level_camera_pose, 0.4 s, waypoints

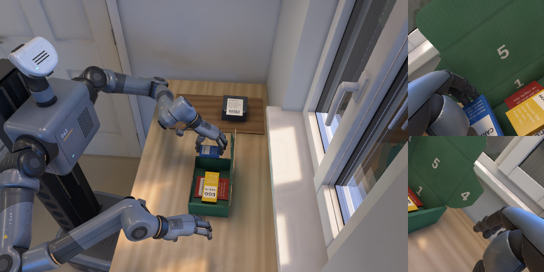R -42 937 430, 24 97 5, 94 -25 23, 94, tips 17 -8 123, 29 101 125, 6 102 124, -18 102 121. L 25 940 779, 3 100 -8, -100 3 9, 75, tips 17 1 124, 28 -90 124, 6 -91 125, -16 -87 121. Base. Camera 1896, 0 74 67, 100 0 0
R489734358524597505594475523094t500500500i500500500m500500500r500500500 L506735445503600492400503509075t500500500i500500500m500500500r500500500 B500500500

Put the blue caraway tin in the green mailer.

R489734358524597505594475523093t500500501 L506739419502600492401503510061t501486501i499507501m500504500r500501500
